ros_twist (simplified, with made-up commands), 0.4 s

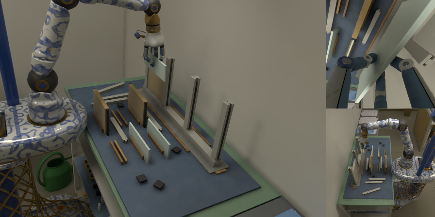R 532 -42 311, 17 0 -99, 99 0 17, 1, tips 0 -15 145, 6 2 145, -4 2 146. Base. Camera -43 -1129 818, 43 74 -51, 89 -46 9

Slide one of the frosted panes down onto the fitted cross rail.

twist: {linear: {x: 0.125, y: 0.164, z: 0.134}, angular: {x: 0.00, y: 0.01, z: 0.00}}
gripper: {position: 0.039}
thumb: {thumb_x: 0.000, thumb_y: 0.000, thumb_z: 0.000}
index: {index_x: 0.000, index_y: 0.000, index_z: 0.000}
middle: {middle_x: 0.000, middle_y: 0.000, middle_z: 0.000}
cmd_vel: {linear: {x: 0.000, y: 0.000}, angular: {z: 0.000}}
